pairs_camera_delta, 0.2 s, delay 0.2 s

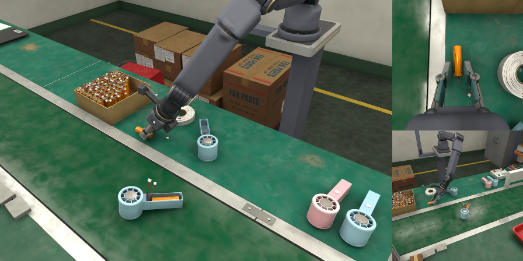R -147 4 968, -47 42 78, 59 -51 63, 27. Camera 622, -2 -78 -62

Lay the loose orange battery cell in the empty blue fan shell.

position x=+0 y=+0 z=+0 grip=-18
